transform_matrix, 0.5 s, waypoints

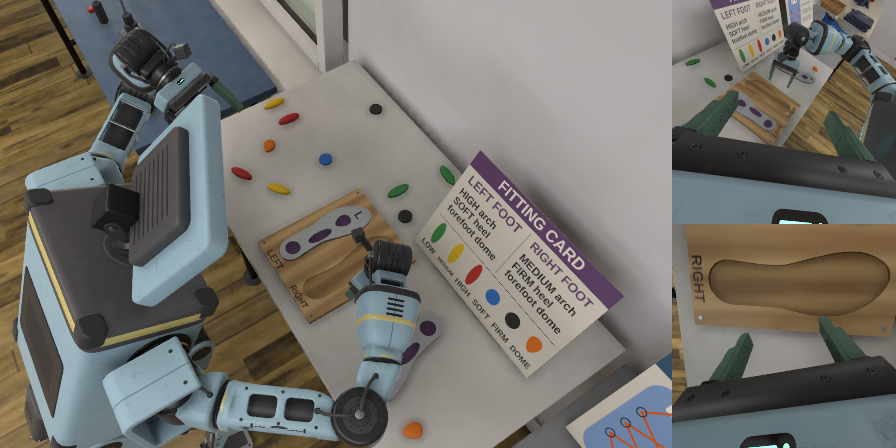R 526 -184 66, -8 32 -94, 96 26 1, 85. L 385 145 388, 37 -79 -49, -89 -45 6, 110. Base. Camera 198 -644 1237, 26 46 -85, 85 -53 -3
right matrix: -0.252 0.964 -0.081 0.526 0.910 0.264 0.321 -0.184 0.331 0.007 -0.944 0.066; gripper: 0.085
left matrix: 0.272 -0.890 0.367 0.385 -0.413 -0.452 -0.791 0.145 0.869 0.063 -0.490 0.388; gripper: 0.110
base: 0.000 0.000 0.000

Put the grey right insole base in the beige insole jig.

right matrix: -0.713 0.685 -0.153 0.535 0.671 0.729 0.139 -0.247 0.206 -0.003 -0.978 0.066
